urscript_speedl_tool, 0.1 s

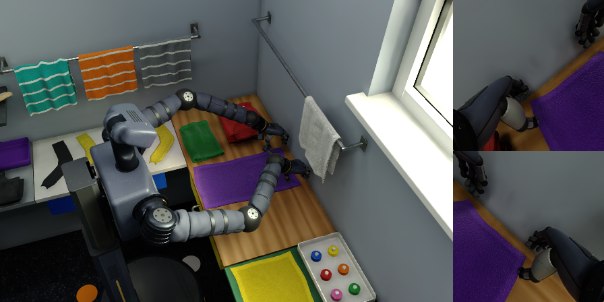R 293 1544 1308, 11 99 6, 86 -13 49, 51, tips 15 14 124, 21 80 125, 4 80 125, -13 80 121, -28 82 109. L 228 1543 1504, 13 99 2, -97 13 -20, 52, tips 15 -13 124, 21 -80 125, 4 -80 125, -12 -81 122, -28 -82 109. Base. Camera 2397, 0 73 69, 100 1 0

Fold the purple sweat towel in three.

speedl(in_tool([0.009, 0.009, 0.031, 0.15, -0.06, 0.08]), a=5) # right
rq_move(161) # right
set_thumb([0.010, 0.139, -0.019]) # right
set_index([0.000, -0.079, -0.009]) # right
set_middle([0.000, -0.050, -0.009]) # right
set_ring([0.000, -0.019, 0.001]) # right
set_little([0.000, -0.016, 0.001]) # right
speedl(in_tool([0.004, -0.015, 0.028, -0.16, -0.02, -0.09]), a=5) # left
rq_move(163) # left
set_thumb([0.010, -0.140, -0.019]) # left
set_index([0.000, 0.083, 0.001]) # left
set_middle([0.000, 0.051, 0.001]) # left
set_ring([0.000, 0.009, 0.001]) # left
set_little([0.000, 0.016, 0.001]) # left
set_base([0.000, 0.000, 0.00])
